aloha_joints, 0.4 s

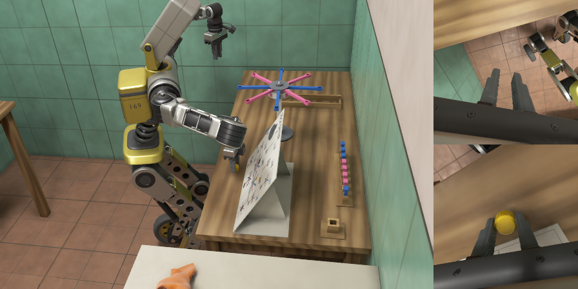R joints 92 50 -125 131 -113 65 -62, 292 -184 21, 0 0 -100, 52 85 0, 31. L joints 127 71 -96 125 118 -106 11, 305 276 316, 0 0 -100, -73 -69 0, 20. Torso joints 353. Base. Camera 106 -1626 1165, 7 81 -58, 99 -14 -8
[2.222, 1.240, -1.678, 2.184, 2.052, -1.859, 0.191, 0.18, 1.599, 0.868, -2.179, 2.285, -1.972, 1.126, -1.090, 0.28, 0.353, 0.000, 0.000, 0.000]

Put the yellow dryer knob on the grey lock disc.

[2.221, 1.240, -1.678, 2.184, 2.051, -1.859, 0.191, 0.18, 1.792, 0.864, -2.037, 2.323, -1.675, 1.254, -1.295, 0.00, 0.353, 0.000, 0.000, 0.000]
